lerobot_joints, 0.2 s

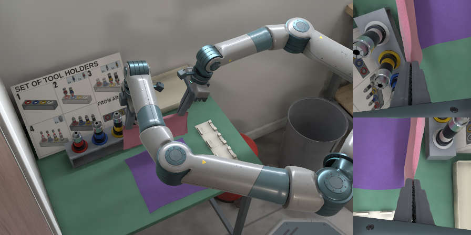R joints 99 -5 -92 69 -85 70 10, 663 230 177, 17 31 -93, 90 -43 2, 2. L joints 96 41 -87 70 -99 98 -88, 749 409 174, 9 15 -98, -90 43 -1, 2. Torso joints 669. Base. Camera -51 960 1366, 46 -45 -77, -70 -72 1
{"right_j1.pos": 99.4, "right_j2.pos": -4.9, "right_j3.pos": -92.0, "right_j4.pos": 69.3, "right_j5.pos": -85.2, "right_j6.pos": 70.1, "right_j7.pos": 10.5, "right_grip.pos": 2, "left_j1.pos": 96.2, "left_j2.pos": 41.2, "left_j3.pos": -86.8, "left_j4.pos": 69.7, "left_j5.pos": -98.7, "left_j6.pos": 97.9, "left_j7.pos": -88.3, "left_grip.pos": 2, "t1.pos": 668.8, "forward.pos": 0.0, "left.pos": 0.0, "turn_left.pos": 0.0}

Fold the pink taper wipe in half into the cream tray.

{"right_j1.pos": 102.2, "right_j2.pos": 3.4, "right_j3.pos": -92.6, "right_j4.pos": 82.4, "right_j5.pos": -87.5, "right_j6.pos": 70.1, "right_j7.pos": 14.0, "right_grip.pos": 4, "left_j1.pos": 97.1, "left_j2.pos": 41.2, "left_j3.pos": -85.0, "left_j4.pos": 79.2, "left_j5.pos": -97.9, "left_j6.pos": 98.2, "left_j7.pos": -77.4, "left_grip.pos": 0, "t1.pos": 668.9, "forward.pos": 0.0, "left.pos": 0.2, "turn_left.pos": 0.0}
